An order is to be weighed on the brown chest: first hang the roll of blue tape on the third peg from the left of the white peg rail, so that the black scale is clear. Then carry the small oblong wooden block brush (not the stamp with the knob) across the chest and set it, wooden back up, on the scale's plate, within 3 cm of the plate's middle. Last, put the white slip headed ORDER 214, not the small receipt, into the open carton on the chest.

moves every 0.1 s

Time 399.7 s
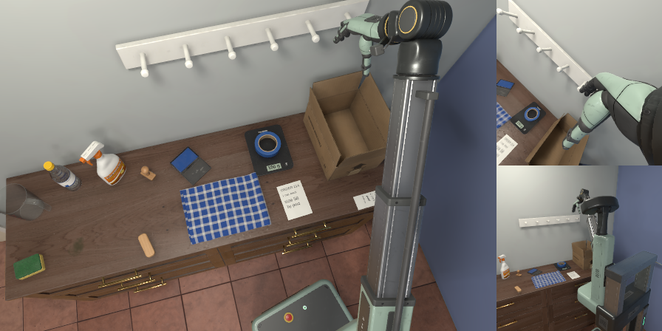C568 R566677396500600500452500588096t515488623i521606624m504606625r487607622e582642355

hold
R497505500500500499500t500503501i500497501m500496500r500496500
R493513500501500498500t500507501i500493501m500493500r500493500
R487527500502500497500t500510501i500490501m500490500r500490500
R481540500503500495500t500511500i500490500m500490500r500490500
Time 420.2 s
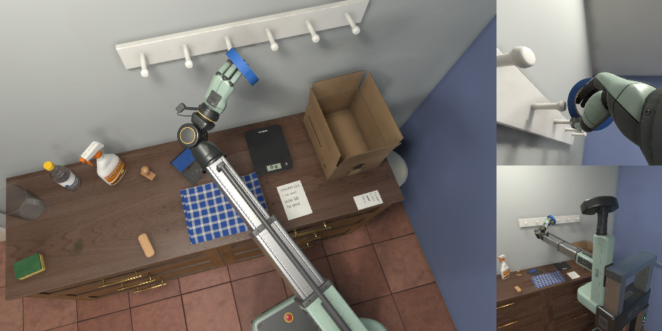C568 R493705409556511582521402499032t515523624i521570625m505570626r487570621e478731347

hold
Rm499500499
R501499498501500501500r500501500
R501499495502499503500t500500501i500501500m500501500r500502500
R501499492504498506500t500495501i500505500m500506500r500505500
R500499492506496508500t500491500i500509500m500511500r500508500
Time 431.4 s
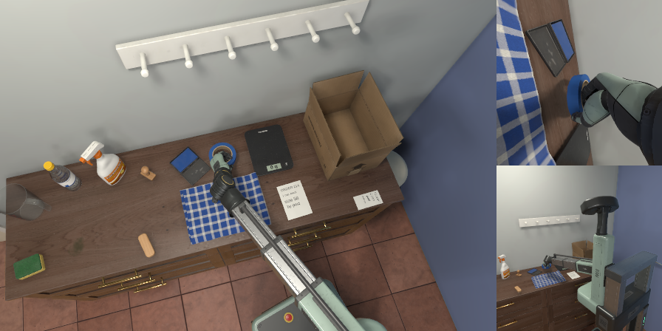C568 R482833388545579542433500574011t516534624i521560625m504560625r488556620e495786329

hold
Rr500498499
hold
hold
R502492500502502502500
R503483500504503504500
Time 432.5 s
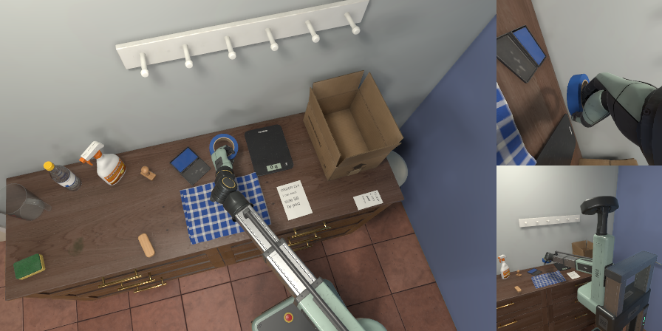C568 R484814387540577550443478579011t515534624i521560625m505561626r488554620e497775322

R506446497516511512500m499485492
R506446497516511513500
R506446497516510513500
R506445497516510513500
R506446497516510512500
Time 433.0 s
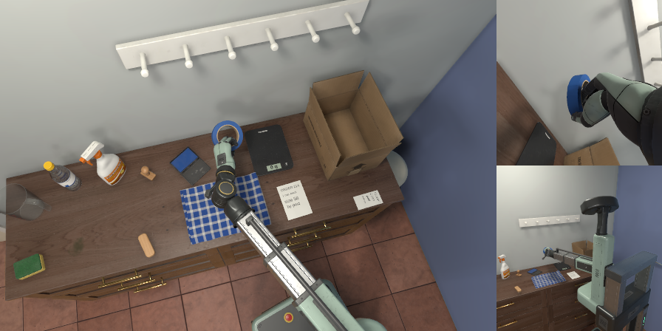C568 R486790386534572561463451579011t515534624i521560625m503560625r488553619e498764315

R506446498516511512500
R506447498516511512500
R506446498516511513500
R505447497516511513500
R505446498516511513500
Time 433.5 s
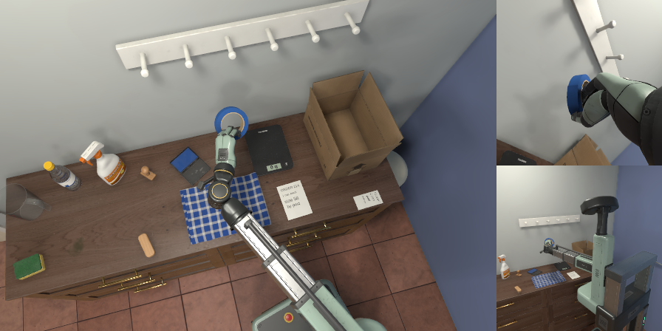C568 R488766385531562572487428568011t515534624i521560625m503560625r488553619e496754311

R505447500516511512500
R505446502516510512500
R504446503516510512500
R503446505516510512500
R502447508516511513500
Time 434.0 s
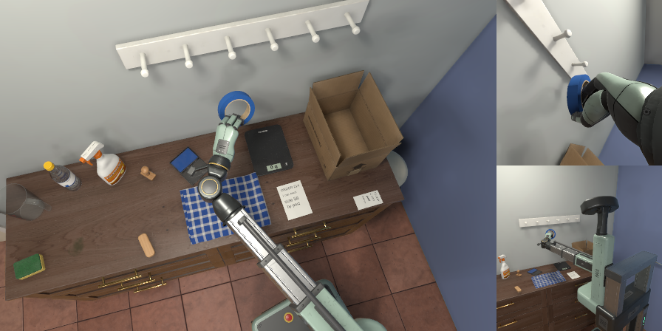C568 R490742386532551580512414550011t516534624i521560625m503560625r488553619e491743313

R500449513516511513500
R499450517515511513500
R497455520514510511500
R497461522513509510500
R496472519510507507500
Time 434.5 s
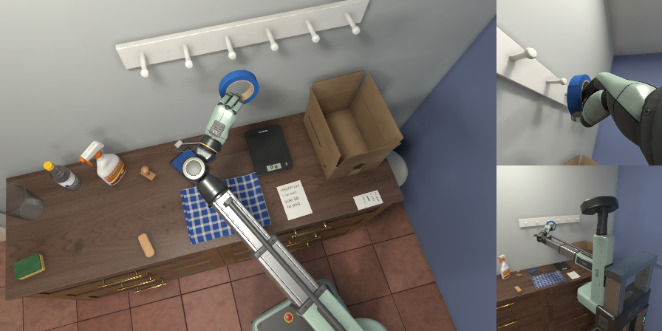C568 R489721393537539584535410526011t516534624i521560625m503560625r488553619e481731324

R497482515507505505500
R498491509504503503500
R500495505
hold
hold
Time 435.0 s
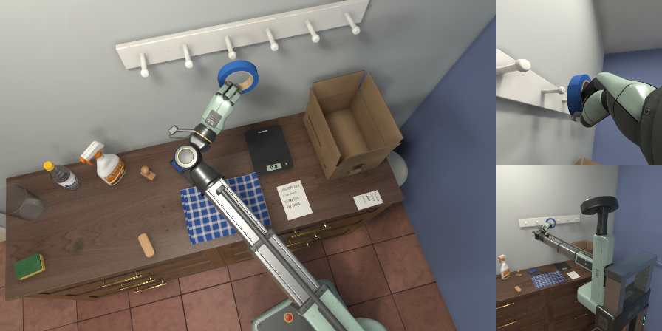C568 R489716397539535585541411519011t516534624i521560625m503560625r488553619e477728329

hold
R497498509500498500500
R493497518499497500500
R489497529498495500500
R487499534497495500500
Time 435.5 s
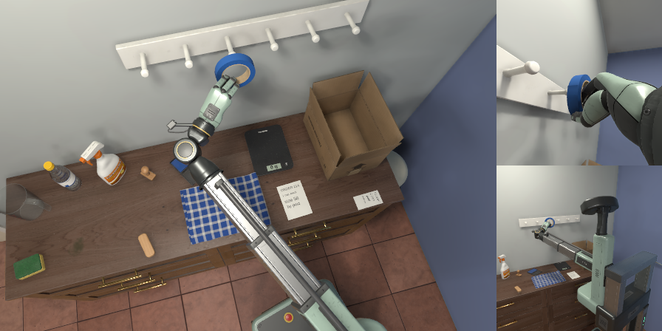C568 R486715404536537586540411521011t516534624i521560625m503560625r488553619e476727333

R489501536
R490504535499498500500
R492506533
R494508531
R497509527
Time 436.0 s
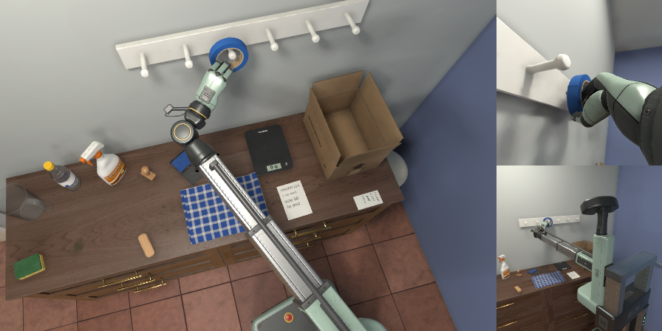C568 R481718419534538586539411524011t516534624i521560625m503560625r488553619e473728346

R499510523
R501510515t503533484i499482492
R502509509
R502506504
R502503503
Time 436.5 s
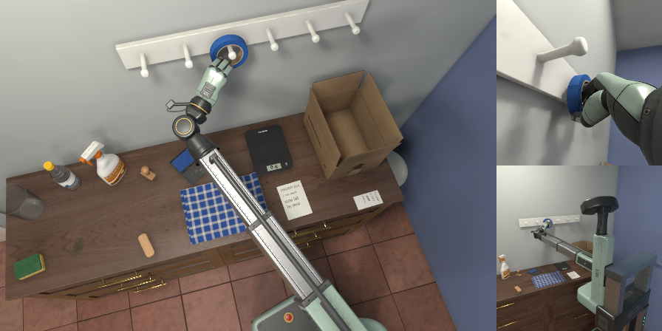C568 R481722424534538586539411524011t516534624i521560625m503560625r488553619e472732353

hold
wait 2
Rt501526490i499486495m501489495
Rt500509498i500495499m501496499
Rt500499500i500501500m500501500
Rr500501500
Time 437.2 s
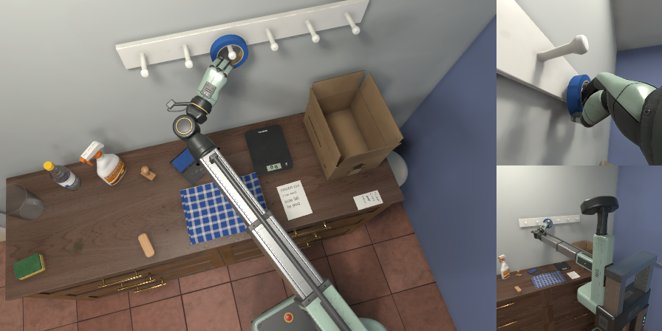C568 R482722424534538586539411524014t515532625i521561625m503560625r488553619e472732353

Ri500501500r500502500
Rt500500499i500501500m500501500
Rt500498500i500503500m500503500r500503500
Rt500493500i500508500m500507500r500510501
Rt500491500i500510500m500508500r500511502
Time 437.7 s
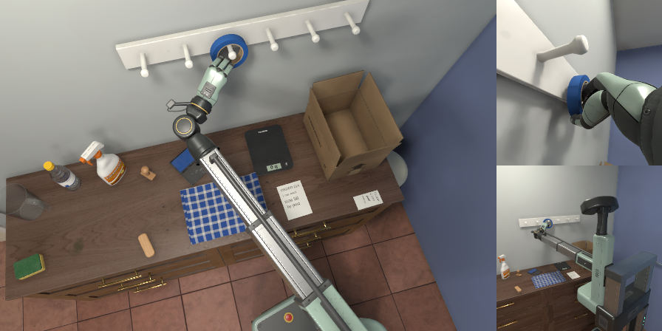C568 R482722424534538586539411524022t516528624i521565625m503564625r488558619e472732353

Rt500494500i500507500m501506500r500511502
Rt500498500i500502500r499507501
Ri500499500
Rt500501500r500502500
hold
hold
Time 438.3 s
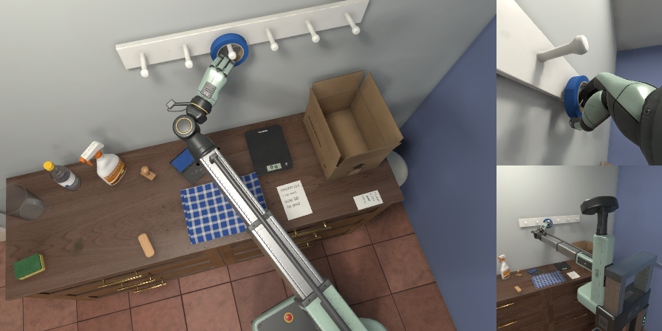C568 R482722424534538586539411524032t516523624i521571625m504570625r488570621e472732353

R503501490
R506502478
R510504460
R512505448
R509509439
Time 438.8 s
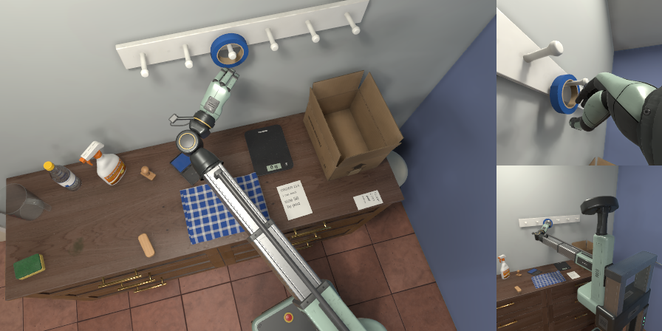C568 R485724410533538586539411524032t516523624i521571625m504570625r488570621e476734342

R505512437498499499500t499498500i500502500m500502500r500503500
R498515443492497497500t499494500i500505500m500506500r500506500
R492516452486495494500t500492500i500507500m500508500r500508500
R487516461481493492500t500494500
R483517467480491491500
